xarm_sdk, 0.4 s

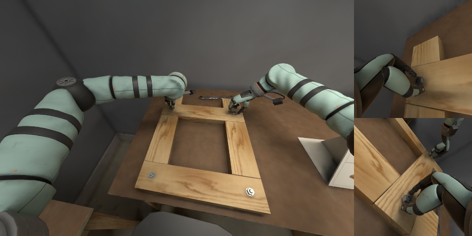R 616 -163 57, 1 0 -100, -6 100 0, 15, tips 13 20 105, 13 58 105, 6 37 62. L 607 149 59, 0 -1 -100, -79 -61 0, 14, tips 13 -20 104, 12 -58 106, 6 -37 62. Base. Camera 171 17 462, 66 16 -74, 19 -98 -4
right.set_servo_cartesian([616.3, -163.1, 56.9, 179.7, 0.4, -176.4])
right.set_gripper_position(157)
right.move_thumb(12.9, 19.8, 104.8)
right.move_index(13.1, 58.0, 105.5)
right.move_middle(5.6, 36.6, 62.1)
left.set_servo_cartesian([607.2, 148.9, 59.1, 179.8, -0.4, -52.4])
left.set_gripper_position(153)
left.move_thumb(12.7, -20.3, 104.5)
left.move_index(12.4, -58.2, 105.6)
left.move_middle(5.6, -36.7, 61.9)
base.move(0.0, 0.0, 0.0)

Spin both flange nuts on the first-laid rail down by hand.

right.set_servo_cartesian([617.1, -163.1, 56.3, 179.8, 0.3, -176.5])
right.set_gripper_position(44)
right.move_thumb(13.0, 28.1, 104.9)
right.move_index(13.1, 50.4, 105.5)
right.move_middle(5.6, 36.7, 61.9)
left.set_servo_cartesian([607.7, 148.4, 58.1, 179.8, -0.2, -52.5])
left.set_gripper_position(44)
left.move_thumb(12.8, -26.8, 104.5)
left.move_index(13.3, -48.2, 105.8)
left.move_middle(5.1, -36.5, 62.2)
base.move(0.2, 0.1, 0.0)
